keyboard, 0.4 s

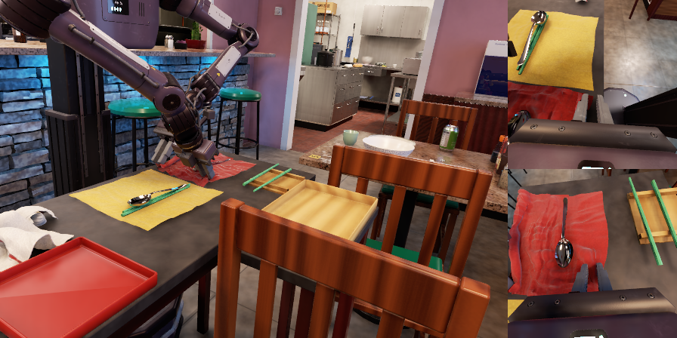R -103 356 960, 29 82 49, 86 0 -52, 16. L -255 355 1040, -34 74 -58, -86 1 51, 16. Base. Camera 379, 3 33 94, 100 -8 0

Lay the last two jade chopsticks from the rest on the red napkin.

R> a2 r23 s7 L> d17 r34 w4 i2 l1
